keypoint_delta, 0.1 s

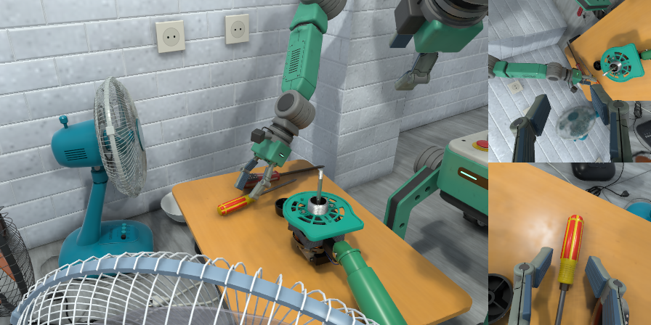R 5 505 826, -52 76 -39, -61 0 80, 44. L 214 140 559, -4 68 74, 3 74 -68, 52. Base. Camera 788, 0 46 89, 100 0 0

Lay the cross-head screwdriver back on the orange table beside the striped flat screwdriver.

R514461496512500486490500512 B500500500
